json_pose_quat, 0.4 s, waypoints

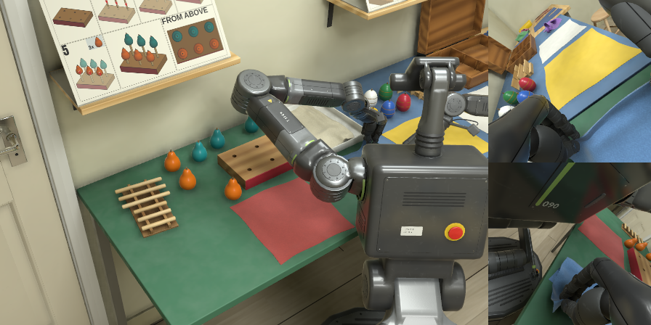R 296 -60 44, 0 0 -100, -60 80 0, 0, tips 15 43 123, 22 52 126, 6 51 125, -13 47 122, -27 49 109. L 449 46 43, 0 0 -100, -59 81 0, 0, tips 14 -37 124, 21 -50 125, 2 -48 125, -13 -47 122, -28 -49 110. Base. Camera -971 414 1083, 78 2 -62, 2 -100 0
{"right": {"position": [0.296, -0.060, 0.044], "rotation": [0.001, 0.314, -0.949, 0.000], "gripper": 0.000, "thumb": [0.015, 0.043, 0.123], "index": [0.022, 0.052, 0.126], "middle": [0.006, 0.051, 0.125], "ring": [-0.013, 0.047, 0.122], "little": [-0.027, 0.049, 0.109]}, "left": {"position": [0.449, 0.046, 0.043], "rotation": [0.002, 0.311, -0.950, -0.001], "gripper": 0.000, "thumb": [0.014, -0.037, 0.124], "index": [0.021, -0.050, 0.125], "middle": [0.002, -0.048, 0.125], "ring": [-0.013, -0.047, 0.122], "little": [-0.028, -0.049, 0.110]}, "base": [0.000, 0.000, 0.000]}

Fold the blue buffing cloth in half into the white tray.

{"right": {"position": [0.295, -0.059, 0.048], "rotation": [0.002, 0.313, -0.950, 0.000], "thumb": [0.020, 0.075, 0.104], "index": [0.019, 0.030, 0.115], "middle": [0.004, 0.042, 0.120], "little": [-0.027, 0.048, 0.109]}, "left": {"position": [0.448, 0.047, 0.048], "rotation": [0.001, 0.311, -0.950, -0.001], "thumb": [0.021, -0.075, 0.103], "index": [0.018, -0.027, 0.114], "middle": [0.005, -0.038, 0.120], "ring": [-0.013, -0.046, 0.122]}}
